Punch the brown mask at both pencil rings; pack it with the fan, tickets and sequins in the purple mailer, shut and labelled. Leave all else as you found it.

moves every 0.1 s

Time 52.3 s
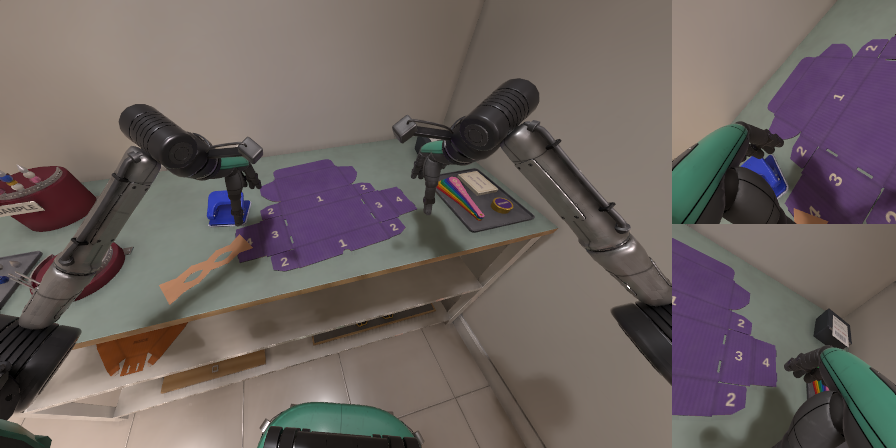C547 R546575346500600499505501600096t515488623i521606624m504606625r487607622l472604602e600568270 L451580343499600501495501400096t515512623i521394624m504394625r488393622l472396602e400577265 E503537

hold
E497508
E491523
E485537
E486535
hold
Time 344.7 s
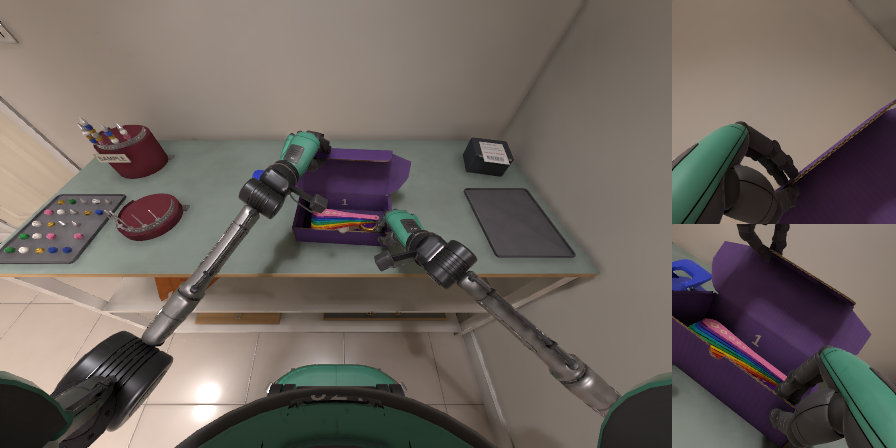C552 R529617333478592531488466593000t515538624i523553626m506551624r490543556l478541551e600590232 L492584372531562572474578444004t517462623i524443626m507442628r490457556l478458551e424596256 E500546

L500514497t501500500i500499500m501500500
L500512496t500501499i500500499m500501498
L501511496t500502500i500501499m499503498
L501510496497501501500t500503500i499501499m499503498
L500510496496501501500t499510501i499496499m499497497r500501502l500500502
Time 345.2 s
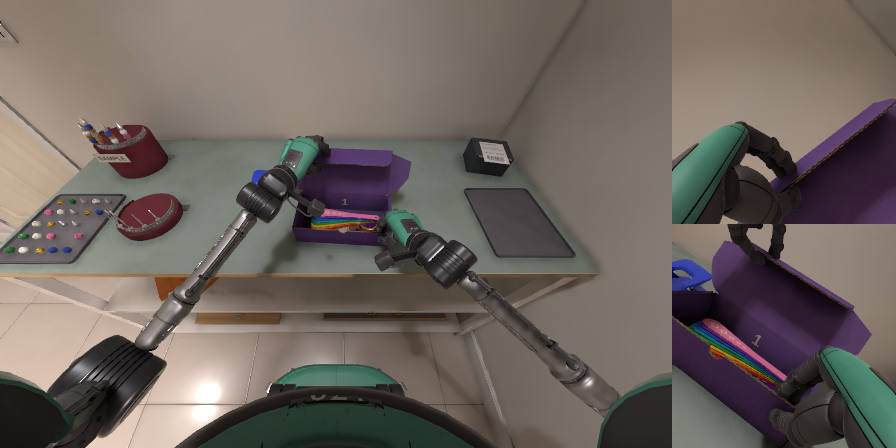C552 R530617333478593531488466593000t515538624i523553626m506550624r490543556l478541551e600590232 L491586370531564570473577442016t517465623i524436627m507432629r490457556l478458551e422596255 E500546

L500510496t498511501i499496498m499499496r500502506l501502505
L500510497t498507501m499503495r500502504l501503505
L500509497t499501500m499507496r500502506l501502505
Rt495513495m499496498 L500510498497500501500t499499501i500502499m499509497r500501505l500500503
L500511499i500503499m499512497l500500502
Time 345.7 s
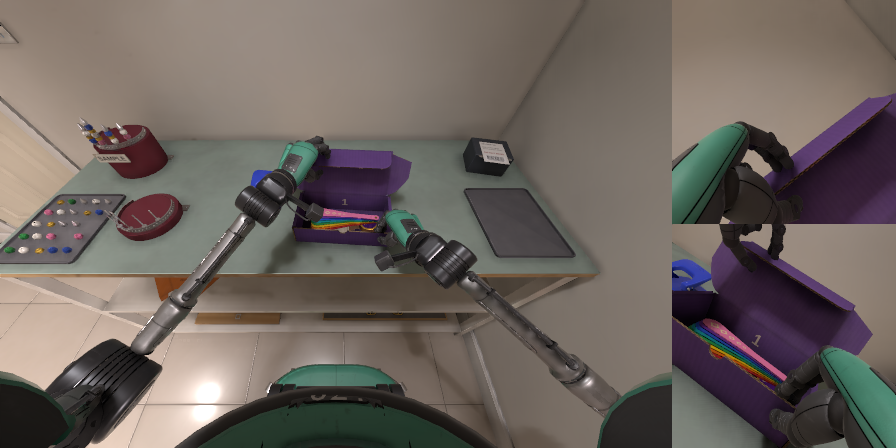C552 R529617333478593531488466593000t515538624i523553626m506550624r490543556l478541551e600590232 L491588368531566569472575441032t515473624i523430625m507424625r490460564l478460558e421597253 E500546

L500512500i500504499m499514497l500500502
L500513500i500504500m499516497r500500501
L500513500m499519496
Ri498488495 Lm499519496
L500507501498500500500i500500501m499515497
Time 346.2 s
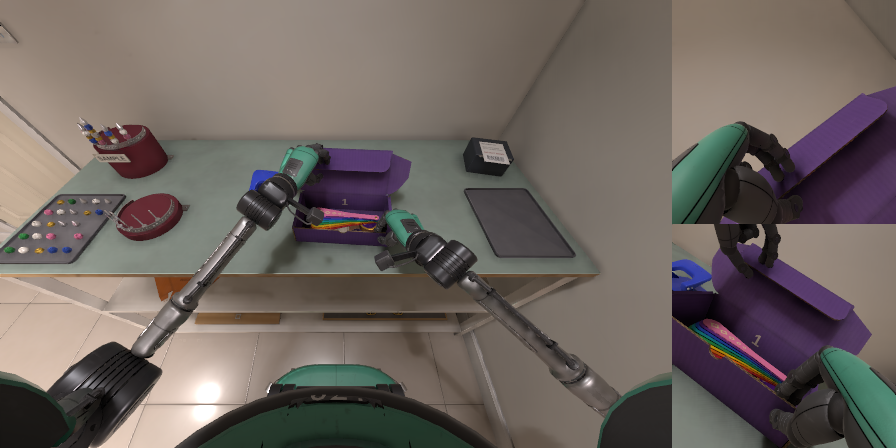C552 R529617333478592531488466593000t515538624i523553626m505550624r490543556l478541551e600590232 L491591367531566568472575440023t515473625i523434625m506436623r490460566l478461560e421597252 E500546

Li500499501
Lm500504500
Lm501500501
Lm501498502
L500502501m501496502
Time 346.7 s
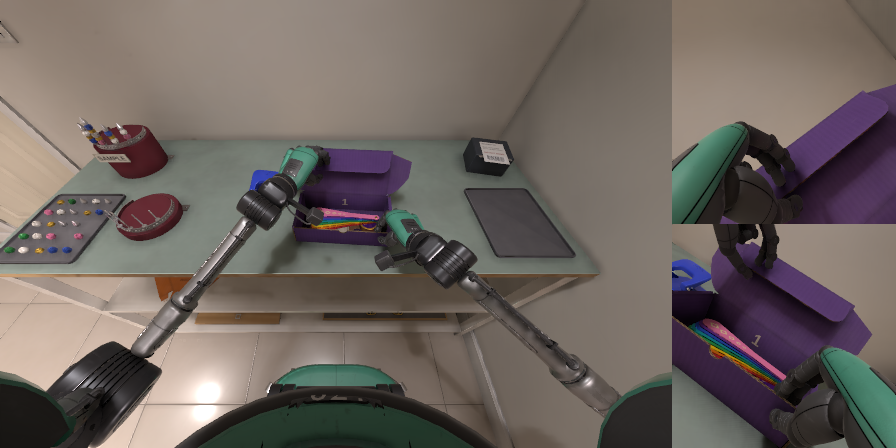C552 R530617333478593531488466593000t515538624i524553626m505550624r490543556l478541551e600590232 L491591367531567568472574439020t515473625i523433626m506442623r490460566l478461560e421597252 E500546

Rt496508497i498492497m500498498 L500500496t500502500i500499500m500492503
Rt499502499i500498499m500499499 L498495480t500505500i500496500m500487503
Rt500499500i500501500m500501500 L494490465m500487502
Rt500499500i500502500m500502500 L489488459i500497500m500489501
Rt499498500i499502500m500502500 L482489463498499498500
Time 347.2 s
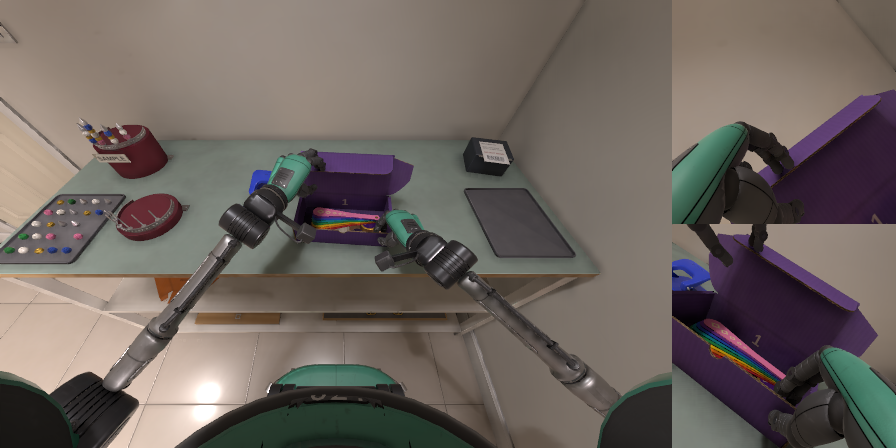C552 R530617333478593531488466593003t516536624i524556626m505552624r490543556l478541551e600590231 L487588353531567567472574439035t515478625i523429626m506425626r490460566l478461560e417598243 E500546

Rt499498500i499502500m500503500 L472490474493498494500
Rt499494500i500510500m500508501r500499502l500499501 L465491487488496490500
Rt500489500i500514499m500514501r500497503l501498505 L463493499486495487500m500502500e474485496
R500499500t500487500i500513499m500515501r500498506l500499504 L464495508485494486500m500504500
R500495500t500492500m501511501r500499504l500499503 L464495512484493485500
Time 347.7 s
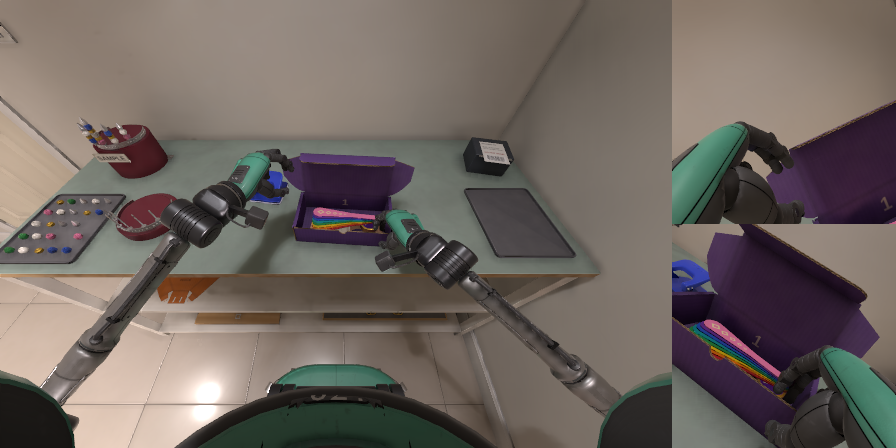C552 R530617333478592531488466593030t515524624i524570626m506568625r490540560l478540555e601590231 L469584350541573555493562422035t515478625i523429626m506427626r490460566l478461560e404592236 E500546

R501488500l501499504 L465496513483493485500
R503473501500501501500r500500502l501499504 L468498517484494486500
R509464503499503503500 L474500522484494486500
R521466508498505508500r500500502 L481502528484493486500
R532474511498508513500r500500502l500500501 L486504532484493486500
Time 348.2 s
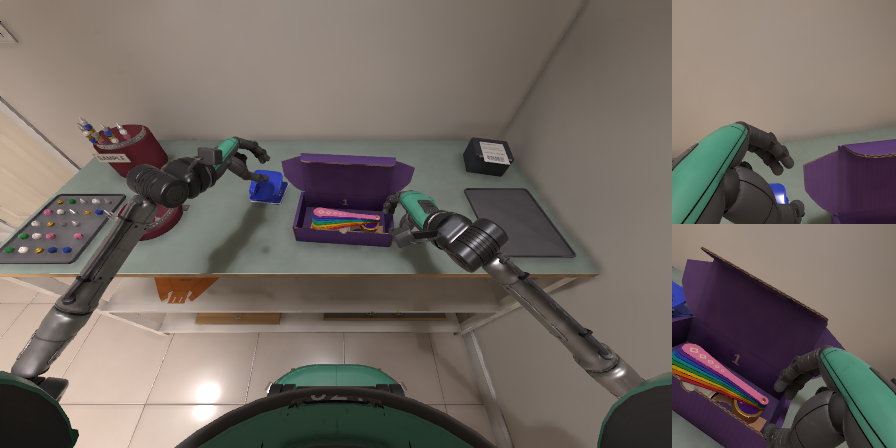C552 R536602335472591531495466594034t515522624i524572626m506571625r490541564l479539559e604587234 L456584360555574538516535408035t515478625i523429626m506428626r490460566l478461560e400587244 E500546

R539479513498509515500i500499500r500500502 L490505536484493486500
R540481515498510515500r500500502 L493505532486494487500
R538482519498511516500 L496503519492496493500
R533483525498511516500
R526484532498511516500
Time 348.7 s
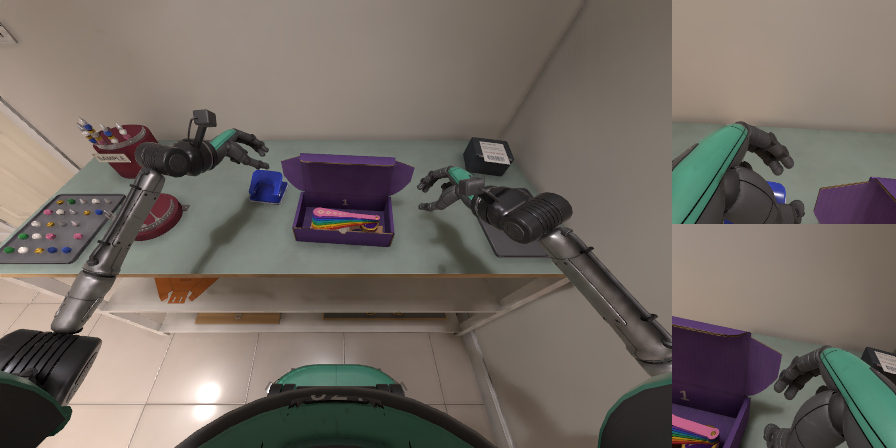C552 R554592346453581535523473594034t515522624i524571625m506571625r490540566l479539559e610582231 L454586371564571531527517405035t515478625i523429626m506428626r490460566l478461560e405586256 E500546

R519485537498511516500
R516487540498511516500
R513489536498509513500e489505527 L500500500
R507493521499505507500
hold
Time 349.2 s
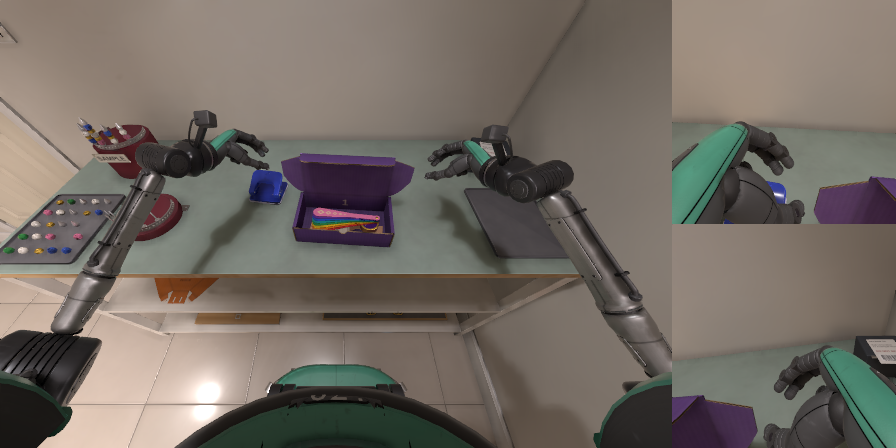C552 R559586362441571540540483590034t515522624i524571626m506571625r490540566l479539559e605585243 L454586370563571531527517405035t515478625i523429626m506428626r490460566l478461560e405586255 E500546

hold
hold
hold
hold
R500501500 L499500500
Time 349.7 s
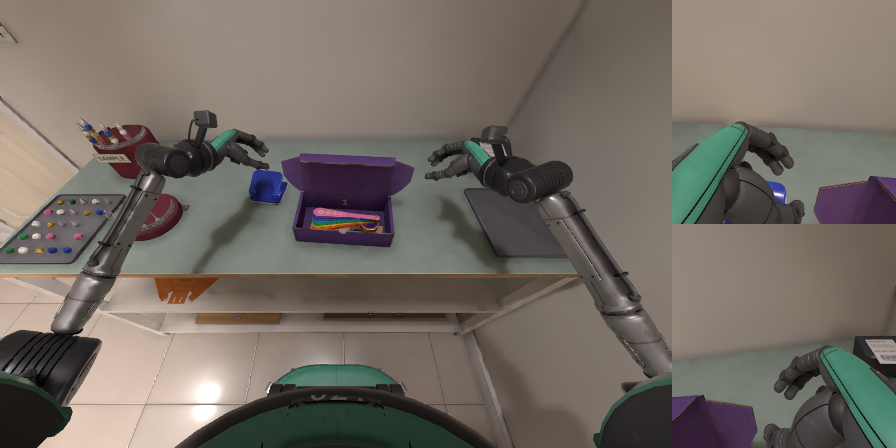C552 R559586362442571540540483590034t515522624i524571626m506571625r490540566l479539559e605585243 L454586370563571531527517405035t515478625i523429626m506428626r490460566l478461560e405586256 E500546

L499500500
hold
hold
R494504503 L506504501
R488508505 L512509502
R486510506 L514512503
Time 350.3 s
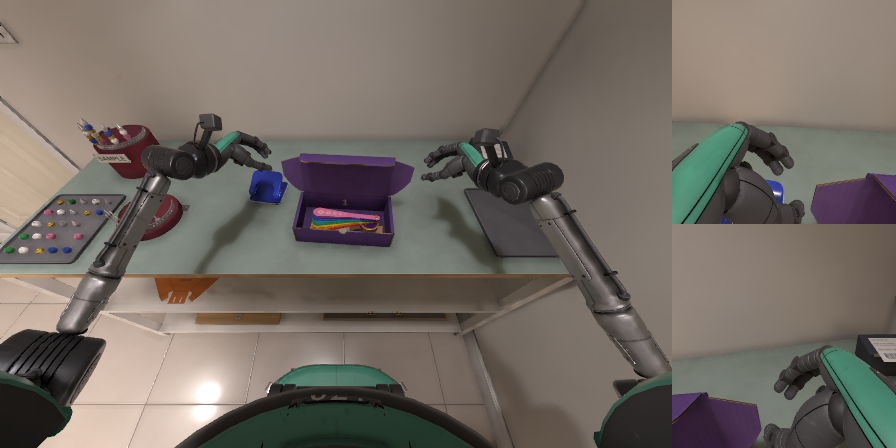C552 R557588363442571540540483590034t515522624i524571626m506571625r490540566l479539559e603587245 L456588371563571531527517405035t515478625i523429626m506428626r490460566l478461560e406587256 E500546

R487510507 L514512503
R486510506 L515511502
R485509505 L515511502
R485508505 L515510501
R486508504 L515508500
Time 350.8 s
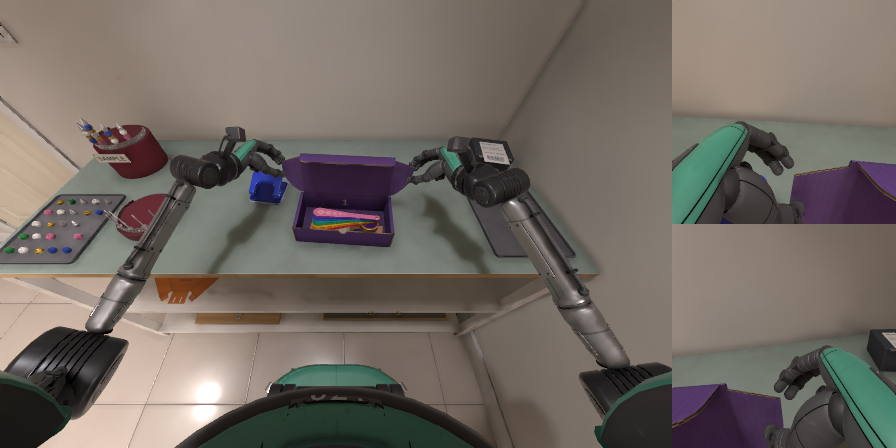C552 R550593366442571540540483590034t515522624i524571625m506571625r490540566l479539559e597590248 L463593372563571531527517405035t515478625i523429626m506428626r490460566l478461560e411590257 E500546

R491505501 L510505499
R496501500
hold
hold
Rt500503500i500497500m500497500 Lt500496500i500504500m500503500
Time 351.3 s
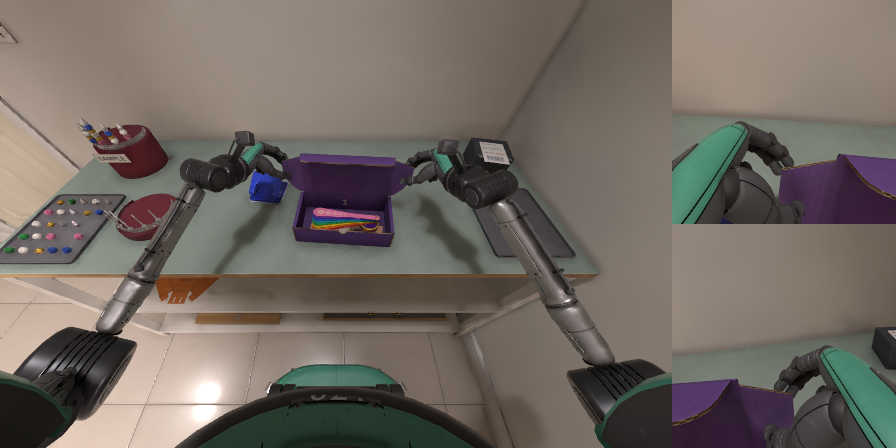C552 R547595366442571540540483590034t515522624i524571625m506571625r490540566l479539559e595591248 L466595372563571531527517405035t515478625i523429626m506428626r490460566l478461560e413591257 E500546

Rt500505500i500495500m500495500 Lt500493500i500506500m500505500
Rt500505500i500495500m500494500 Li500506500m500506500
Rt500504500i500494500m500494500 Lt500494500i500506500m500506500
Rt500504500i500494500m500494500 Lt500495500i500506500m500506500
Rt500504500i500494500m500494500 Lt500494500i500506500m500506500
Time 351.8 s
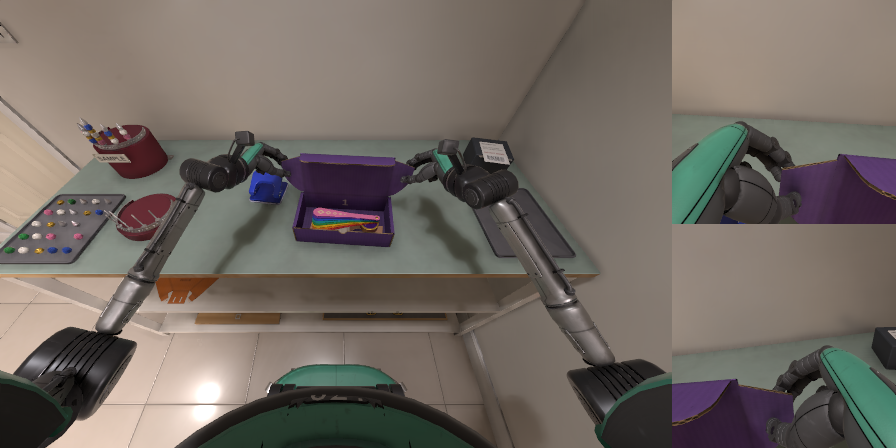C552 R547595366442571540540483590018t515529624i524562626m506562626r490540566l479539559e595591248 L466595372563571531527517405016t515469625i524439626m506438626r490460566l478461560e413591257 E500546

Rt500504500i500494500m500494500 Lt500494500i500506500m500506500
Rt500504500i500494500m500494500 Lt500494500i500506500m500506500
Rt500504500i500494500m500494500 Lt500493499i500506499m500506499
Rt500505500i500494500m500494500 Lt500493499i500506499m500506499
Rt500505500i500495500m500495500 Lt500498500m500503500
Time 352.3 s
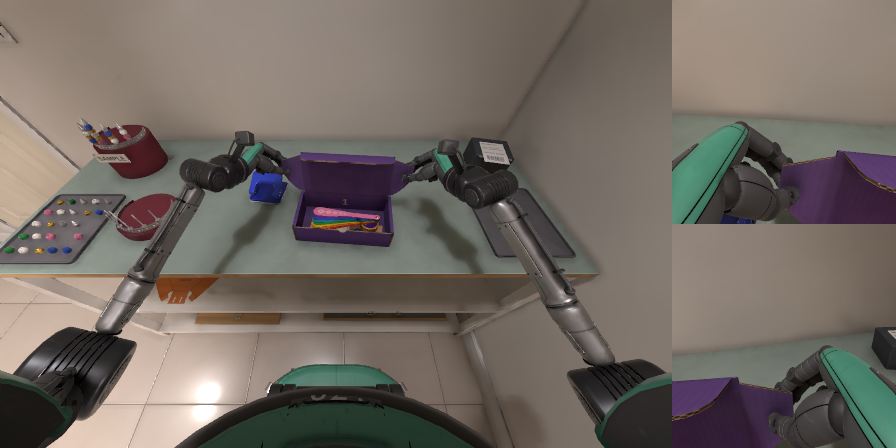C552 R547595366442571540540483590003t515535625i524553626m507553626r490540566l479539559e595591248 L466595372563571531527517405002t515463625i524447626m506445626r490460566l478461560e413591257 E500546

Rt500501499i500497499m500499499 Lt501493498i499502499m500502499
Rt501506498i499496498m500498498 Lt501487495i499504498m500504497r500500497l501500498
Rt501512496i498494497m499496497r500500497l501501498 Lt502483493i498506497m499506496
Rt501515495i498495498m499494497 Lr500500497l501500497
Rr500500497l501500497 Lt501486495i498507498m499507497r500500497
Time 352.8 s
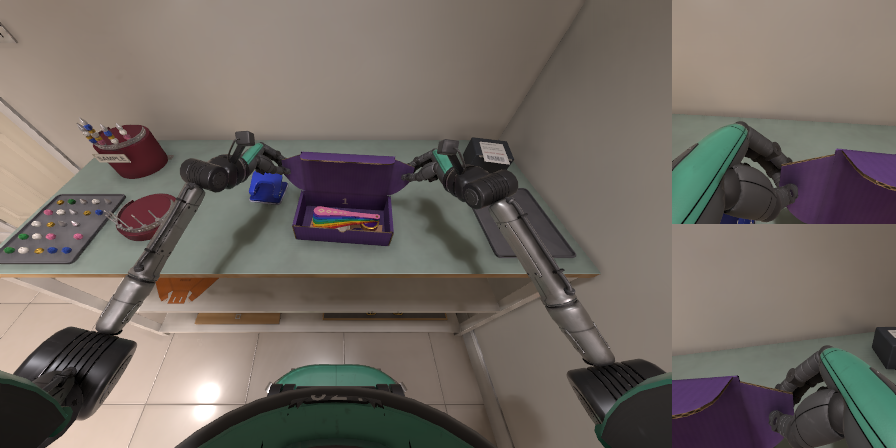C552 R547595366442571540540483590000t515537624i523551625m506552625r490541563l479540558e595591248 L466595372564571531527517405000t515460624i523447625m506446625r490460563l479460557e413591257 E500546

Ri499495498m500494497r500500497l500500497 Lr500500497l500500498
Ri499494498 Lr500500497l500500498
Rr499500497l500500498
Rr499500497l500501498 Lt502485495m500506497r500499497l500499498
hold
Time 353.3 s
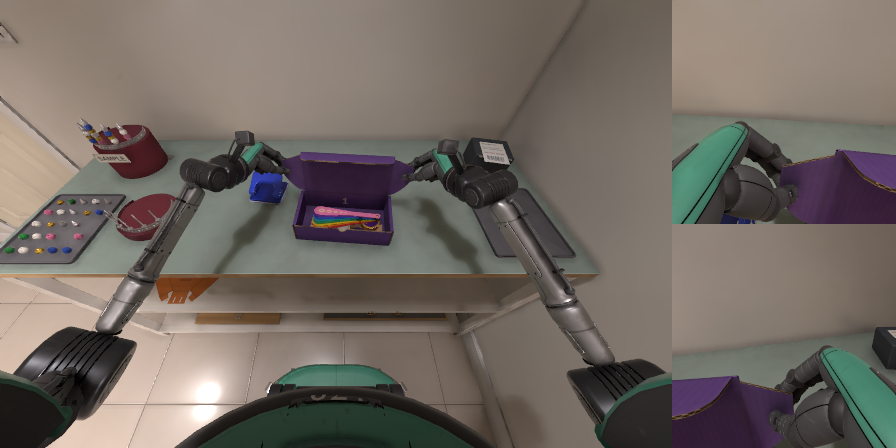C552 R547595366442571540540483590000t515537624i524551625m507551625r490540559l479540554e595591248 L466595372564571531527517405000t515461624i523447625m506446625r491460559l479460554e413591257 E500546

Rr500501498l500501498 Ll500499498
R501499499 Lr499499498l500499498
hold
R501499500r500501498l500501498
Lr500498499
hold
R499499497500504501500 L500500497500497500500
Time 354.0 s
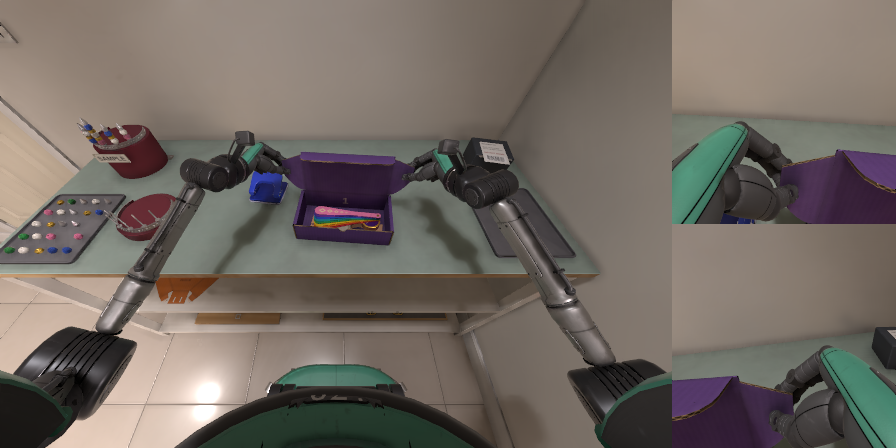C552 R547595366442571540541483590000t515536624i524551625m507551625r490542556l478542551e595591248 L466595372563571531527517405000t515461624i523447625m506446625r490457556l478459551e413591257 E500546

R498498492500510501500 L501499492500491500500
R496498488500514500500 L502499488500486500500
R494498487501515500500e478514489 L504499486500485500500
R493498487501515500500 L506499487500486500500
R491498488500514500500 L508499488500486500500
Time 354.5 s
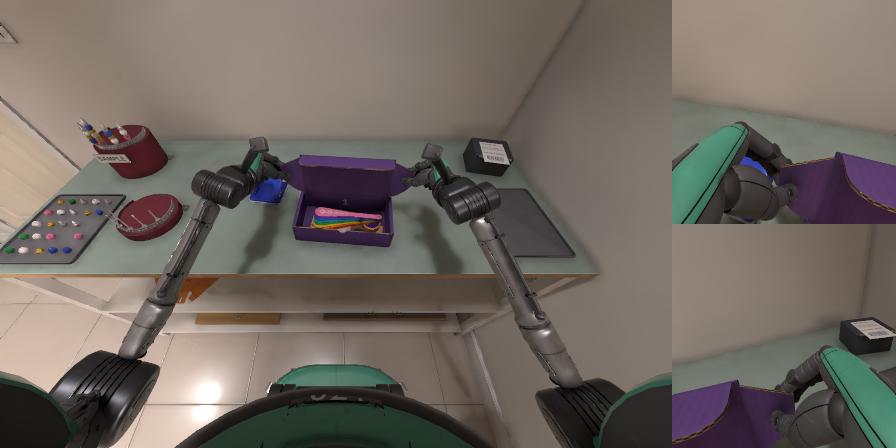C552 R546594361454571553562483577000t514537623i523550625m507552625r490542556l478542551e586598243 L467595367554571545549517414000t514460624i523447626m506445625r490457556l478459551e421597250 E500546

R488499490500514500500 L511499488500486500500
R485499491500514501500 L513499489500486499500e526510492
R484499492500513501500t505511497m498492496r500501500 L515499490500487499500t503488496i499508497m499508496e521507496
R483499494500511500500 L516499492500489500500t503489496i498510496e514503500
R483499497500509500500e479503504 L516499493500491500500i498510496m500505498e509500504
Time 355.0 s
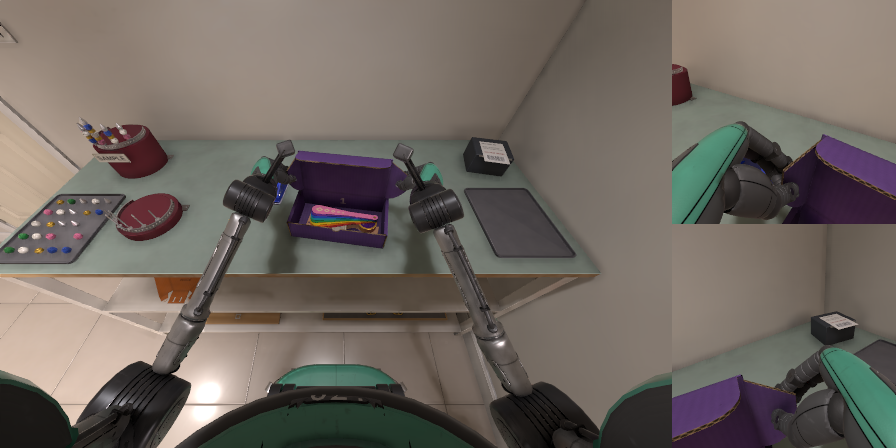C552 R540594357467571562578483560000t513539623i524552626m505552625r490543556l478542551e571603241 L471595362542571557568517429000t517460624i524443627m505449623r490457556l478459551e432602247 E500546

R482499498501508501500i498492496e485501507 L517499495500493500500t499488495m500501499e508500505
R482500499501506501500e490500509 L518499497500495500500i498513495m500499501e508500507
R483500501500504500500e494499511 L518500498500497500500e507499508
R486499502500502500500t501511496m501498499e496498510 L516500499500499499500t495489496m500502499e504498507
R490500501m501501501 L511499499
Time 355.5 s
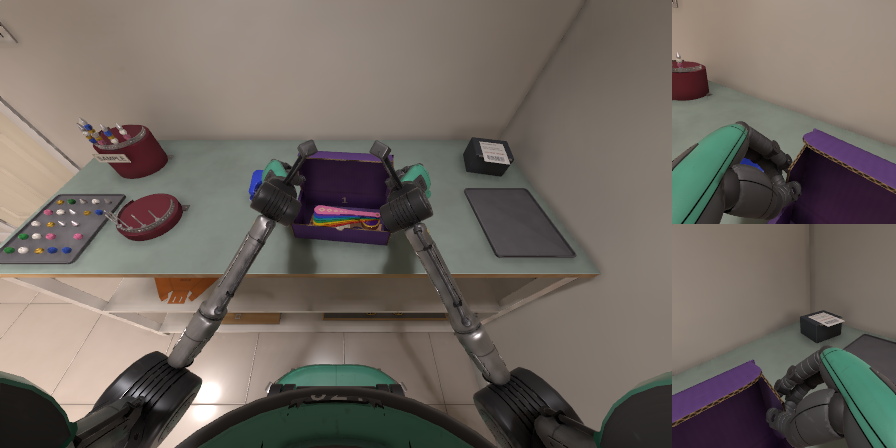C552 R536594357475571566584482551001t519538624i525558627m506548623r490543556l478542551e567603245 L476595361536571561575517436000t519460624i523440627m506450623r490457556l478459551e435601250 E500546

hold
Rt496511496 L507499499500503500500
R493500500 Lt493488495
R494500501t498506498i499492498 Lt496494498i500508498m500501500
R495500502t501500500i500499500e506498504 L506500501t501500500i500500501m500500501e494498504
R497500501t500499500i500501500m500501500e509498505 L504499501t500501500i500499500m500499500e491497505
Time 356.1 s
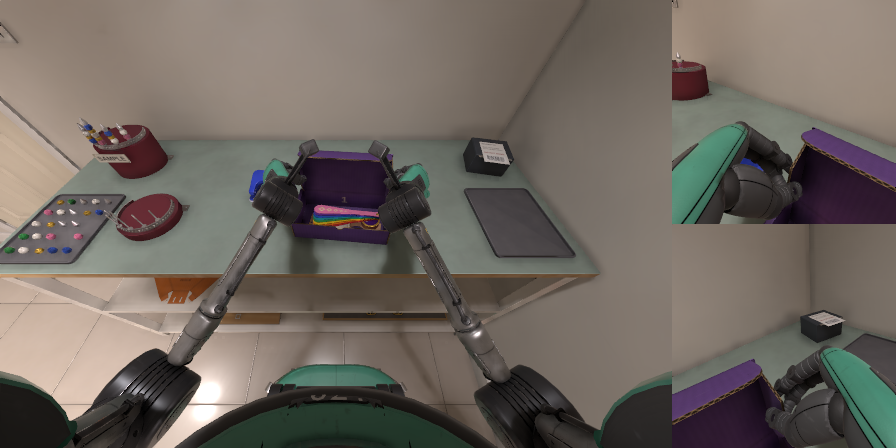C552 R535594358474570566584482551002t520537624i525560627m506549624r490543556l478542551e567602246 L477594362536571561575517436002t520461625i524437628m506449624r490457556l478459551e435601250 E500546

R500500500t500498500i500501500m500502500 L500500501t499502500i499500499m500498499e492498503
R502500500t499498500i500501499m500503500 L498500500t499502500i499500499m500497500
R503500500t499497500i499502499m500503500 L496499500t499503500i500499499m500497500
R505500499t498491500i500509499m500513500r500500503l500499503 L495499500t498508500i500496498m500491501r500502504l500501502
R506499499t497486500i500513498m500519500r500499504 L495500501t497513500i501490498m500483502l501503503
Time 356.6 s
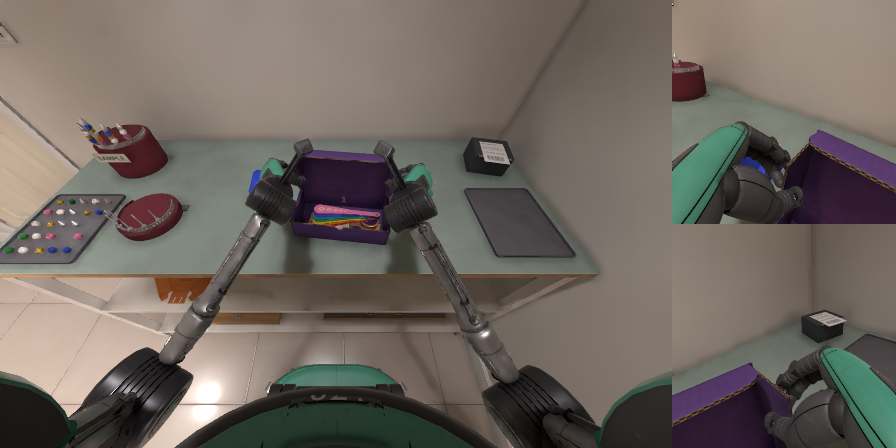C552 R537594357473571566583483553018t518530624i525567626m506560624r490542557l478541552e570602246 L475594362537571560574517435015t519467625i523433626m506442624r490458558l478459553e432600251 E500546

R507498495500499500500t497483500i499515498m499523499r500498507l501498506 L492498496t497516500i500486497m500476501r500502507l501502505
R509495486499498499500t497486500i499510499m499523499l501499504 L488495488499502501500t497515500i500484497m501476500r500500504
R513492483498492496500t498493500i499504500m500510501r500500503l500500503 L484492485499508504500i500494500m501490500r500500504l500500503
R517491486496483491500m501501501r500500502l500500502 L481491489498517509500i501500501m500499500
R518492493495477488500m501496501r500500502e549482497 L480491496497523512500i501504501m500504500r500500502l500500502
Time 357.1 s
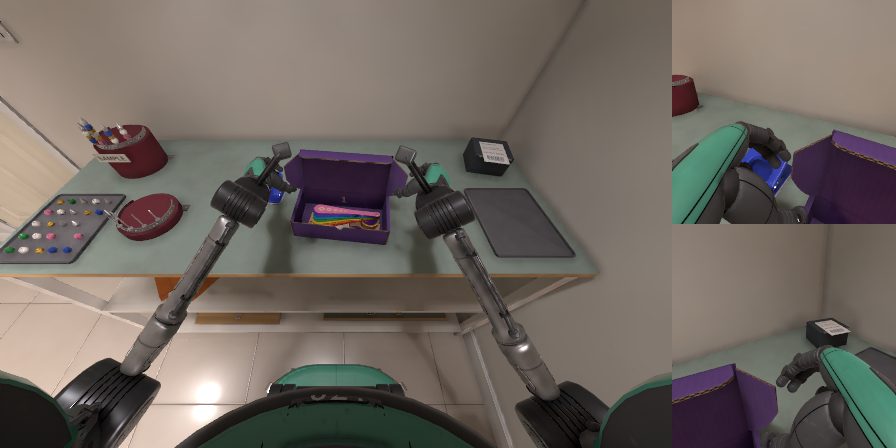C552 R544591351469575558571478567049t515515624i524578625m506581625r490541564l478540558e579600242 L467592357540575552560521423050t515484625i524420625m506420625r490459564l478461558e422599248 E500546

R518493498494474487500 L482492501496526513500r500500502
R516494502493473487500r500500502l501500501 L485493504496527513500l500500502e453469512
R513494503493473487500 L487493506497527513500r500501501
R509495506494474487500l500500501 L491494508497527513500
R506497509494474488500 L496496510496527513500
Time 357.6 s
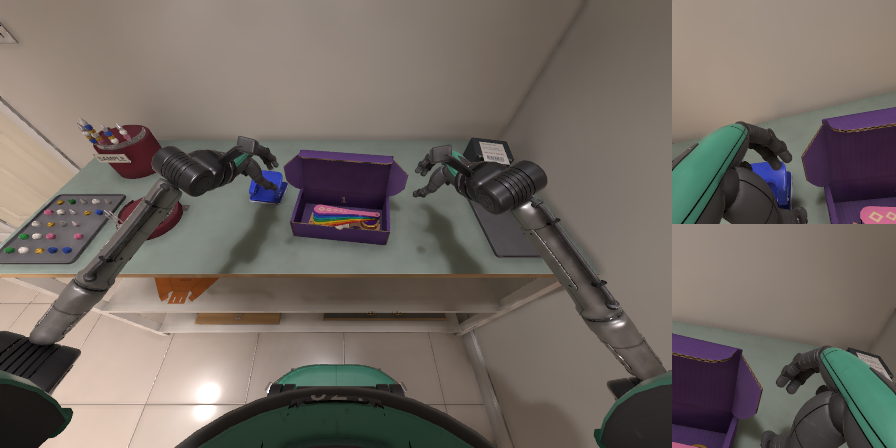C552 R550588352467588533526475593049t515515624i523578625m507579625r490541566l479539559e603586245 L461589359539588527511524404049t515485625i524421625m506421625r490460566l478461560e400584254 E500546

R502499513493473488500 L501497513496527514500
R498500517493473487500 L505499516496527514500
R495500519494474487500 L508499518496527513500
R493500519494474487500 L510499518496527513500
R492500519494474487500 L511499517497527513500
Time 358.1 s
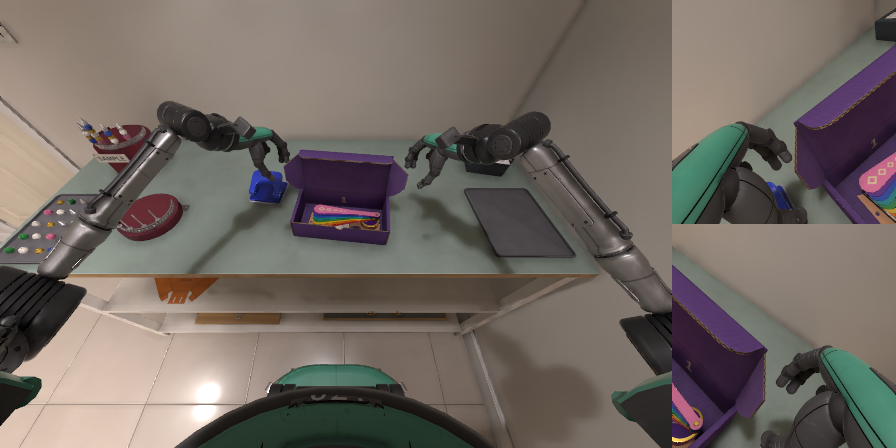C552 R549588360479597508474487596049t515515624i523578625m507579625r490541566l478539559e607574261 L463589366522597504459513410048t515485625i524421625m506422625r490460566l478461560e401572271 E500546

R493500519494473487500 L511500517497527513500
R493500519494473487500 L511500517497527514500
R493500519494474487500 L511499517497527514500
R494500514495480490500 L508499512498521511500
R497500506498490495500 L504499505
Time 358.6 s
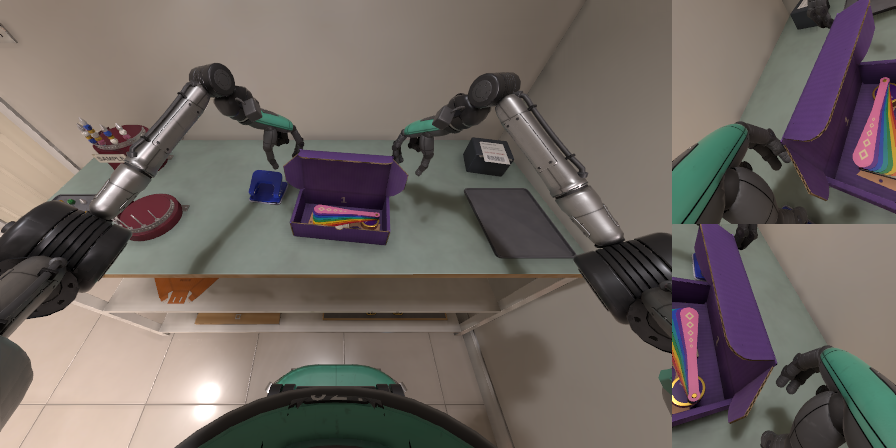C552 R546588368499600493435505576049t515515624i523578625m507579625r490541566l478539559e596566280 L467589373500600493424495435048t515485625i524421625m506422625r490460566l478461560e415562288 E500546

hold
L499499499501500500500
hold
R500500501500500500500
R500500501
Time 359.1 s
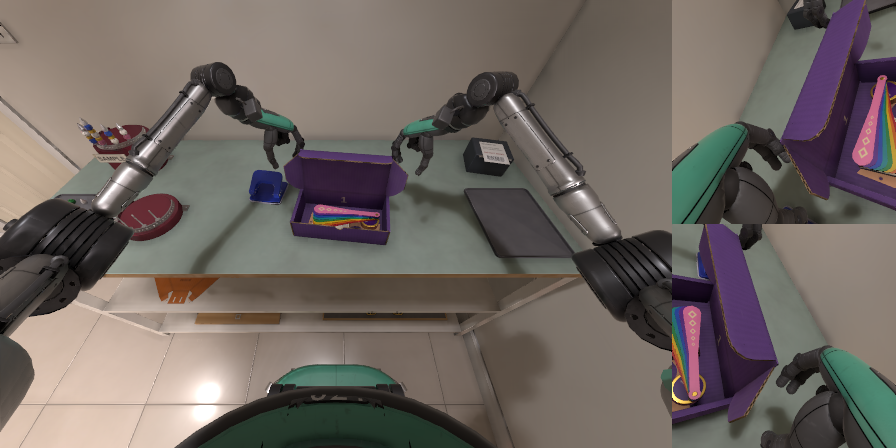C552 R546588368499600493435505576049t515515624i523578625m507579625r490541566l478539559e596566281 L467589374499600494424495435048t515485625i524421625m506422625r490460566l478461560e416562289 E500546

hold
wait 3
L500500499
hold
hold
L500499500
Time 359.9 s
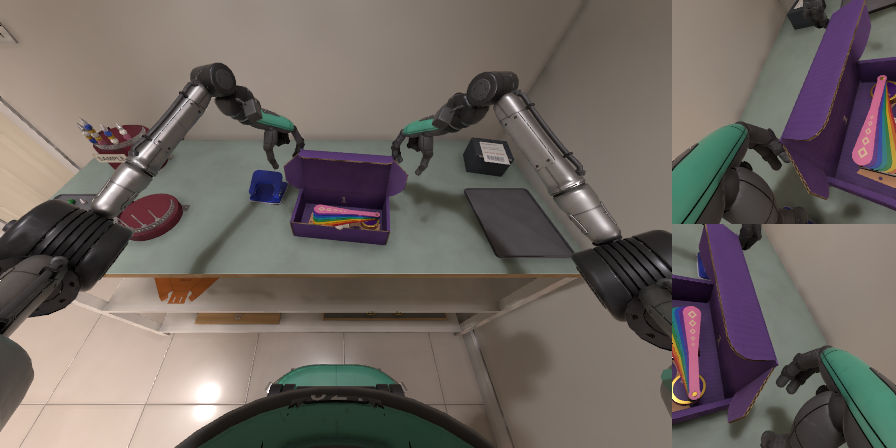C552 R546588368499600494435505576049t515515624i523578625m507579625r490541566l478539559e596566281 L467589373499600494424496435048t515485625i524421625m506422625r490460566l478461560e415562289 E500546

R499499500 L500499501
R494500500501502500500 L501500506501502500500
R489501501502504500500 L503501510502503500500
R486502500502503500500 L507502508502503500500
R486503499502501500500 L511503504
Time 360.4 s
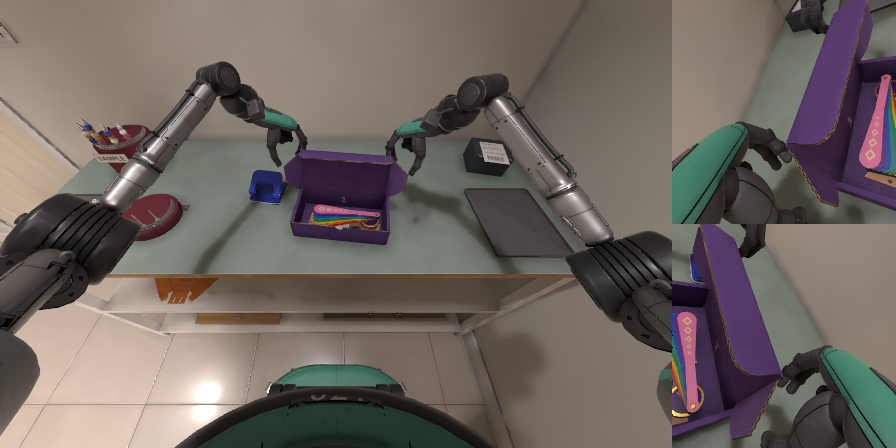C552 R543588368499600495438503578049t515515624i523578625m507579625r490541566l478539559e595567281 L469589376499600495422497438048t515485625i524421625m506422625r490460566l478461560e418561290 E500546

R486502496502500500500 L512503498501501500500
R487501494503500500500 L512501492502500499500
R487500492504500500500 L511500489504500499500
R488500491504500499500 L510500487504500499500
R488500490505500499500 L509500487505500499500
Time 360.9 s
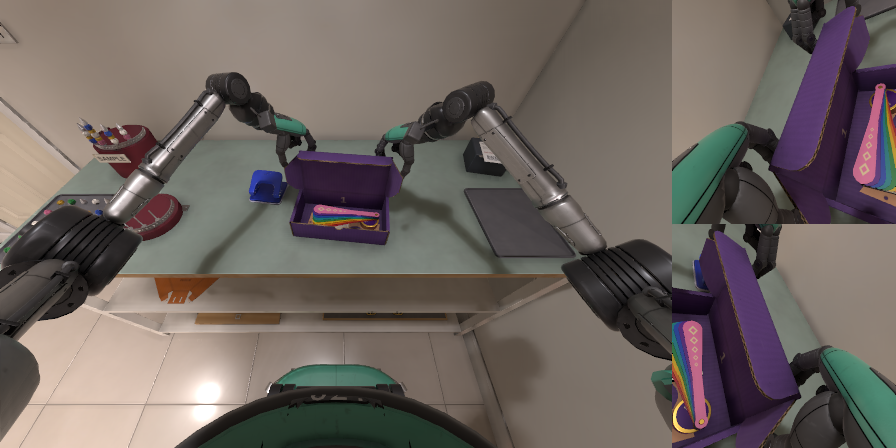C552 R535589365501600502438499578049t514515624i523578625m507579625r490541566l478539559e595569280 L475590373500600501421501438049t515485625i524421625m506422625r490460566l478461560e417564288 E500546

R488500490507500499500 L509500487507500499500
R488501489509500499500 L509501487509500499500t501500499
R489503488511500499500t502501500 L508503486510500499500t501499499
R491506487512500499500t502502500 L506506486511500498500
R493508486512500499500 L503508485512500498500t501495500i499501500m500501500l501500499
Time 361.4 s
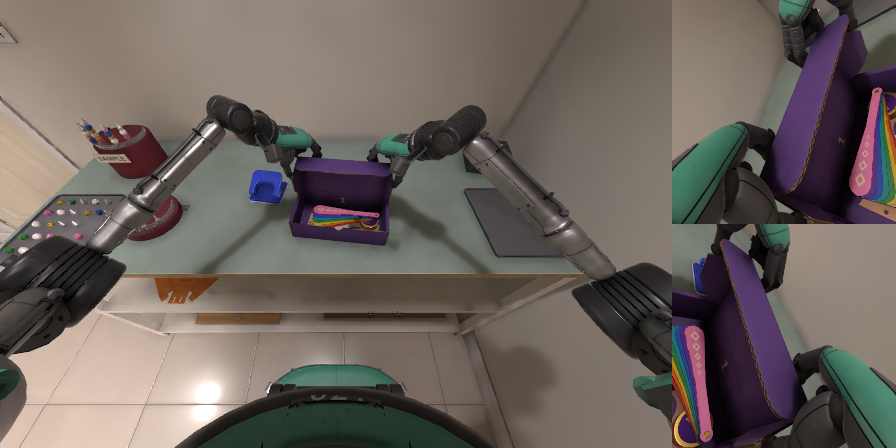C552 R530591360503598520438486577051t514513624i523579625m507579625r490541566l478539559e598573273 L479592367502598519422514439051t514487624i524421625m506422625r490460566l478461560e411570280 E500546

R496509486512500499500t502508500i500497500m500497500r500500499l501500499 L501510486513500498500t502489500i499504500m500504500r500500498l501499498
R497510487512499499500t502513499i500495500m500495499r500500497l501500497 L499510486513500498500t502485499i499507500m500506499r500500497l501500497
R497512487512499499500t502515498i500493499m500494499 L498511487512500498500t502488499r500500497l501500497
R497512488511500499500t501509499i500496500m500498500r500500497l500500497 L499512488511500499500t501493499m500503500r500500497
R498508492506500499500t500505499i500495499m500498500r500500497l500500498 L500509492507500499500t500497500i501505500r500500497l500500498
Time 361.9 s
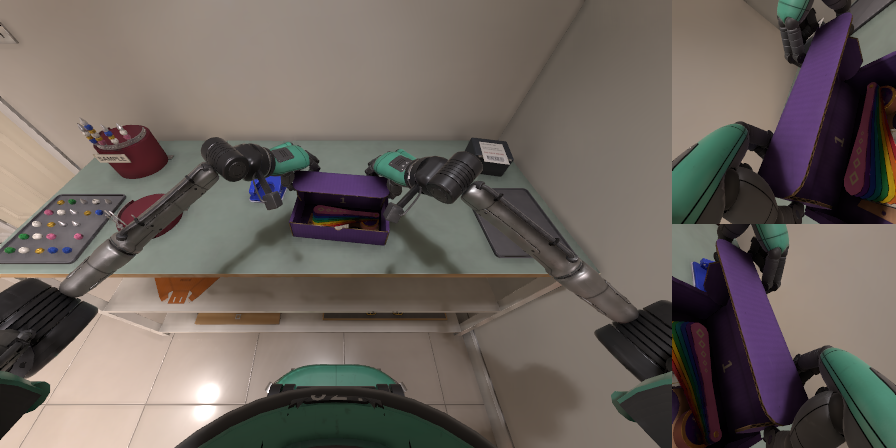C552 R529596354505591540438471573040t515520624i523576625m507574624r490541562l479540556e603578262 L479596361505591541422529444038t515479624i523424625m506428624r490460562l479461556e403577268 E500546

Rt500501500i501497500m500500501l500500498 Lt499499500i501503500m500500501r500500497l500500498
R500502501t500501500m500501500r500500497l500501498 Lt499500500m500499500r500499498l500499498
Rt500501500i501499500r499501499l500501499 Li501502500m500498500l500499499
Rt500501500r499501500l500500501 Lt501500500r499499501l500499501
Rt500501500r500500502 Lr499500502l500500502
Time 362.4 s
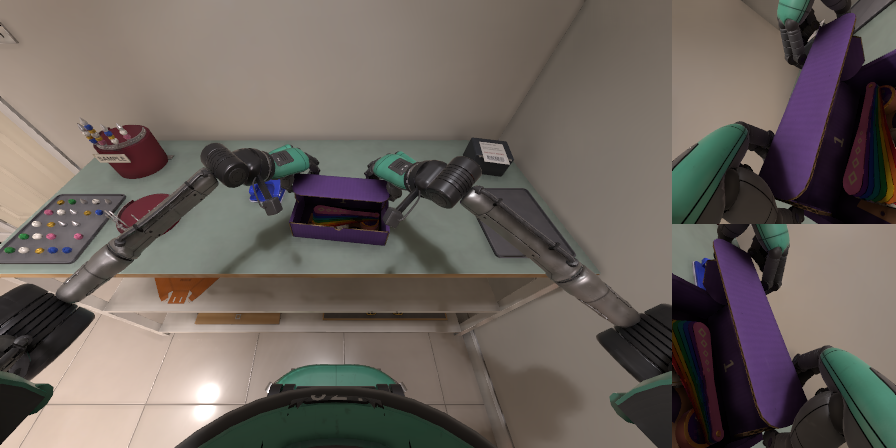C552 R529596354505591541438471573043t514517624i524576625m507574625r490541560l478540555e603578261 L479596360506591541422530444042t513482624i524424625m506426625r490459560l479460555e402577266 E500546

Rt501501500m500501500r500500502l501499502 Li500501500r500500502
Rr500500502 Lr500500502l500501502
Rr500500502l500500502 Lr500500502
Lt502499500m500499501
R500502499501500500500t501501500 L499503500500500501500r500500501l501500501
